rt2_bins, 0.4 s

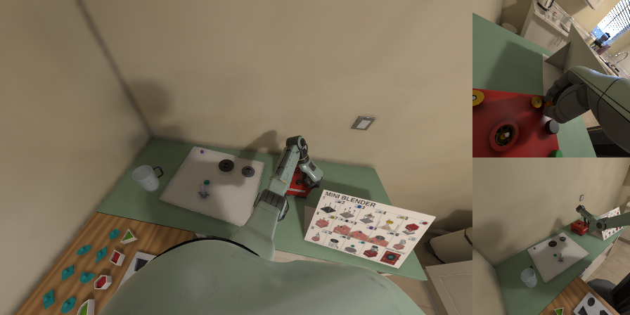R 314 -605 147, -5 -1 -100, -93 -35 6, 8, tips 20 41 149, 30 69 150, 7 68 149, -14 52 68. Base. Head -29 49. Camera 99 -39 893, 57 -31 -76, -48 -88 0

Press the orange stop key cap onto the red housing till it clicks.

0 128 128 128 128 128 128 233 127 118 131 129 134 130 127 132 130 128 128 128 128 128 128 128 128
